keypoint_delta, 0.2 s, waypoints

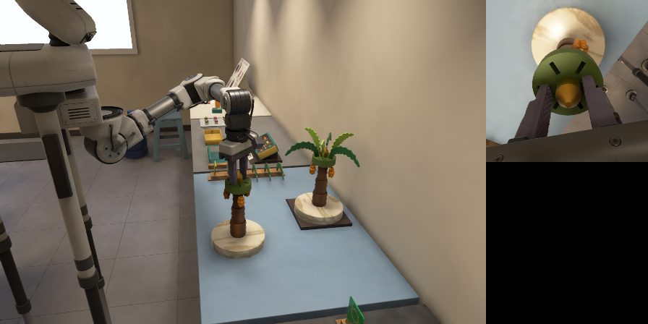R -12 448 875, 1 100 0, -61 0 -79, 35. Base. Camera 674, 0 41 91, 100 0 0

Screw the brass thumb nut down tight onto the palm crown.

R500500500489499486511499515 B500500500
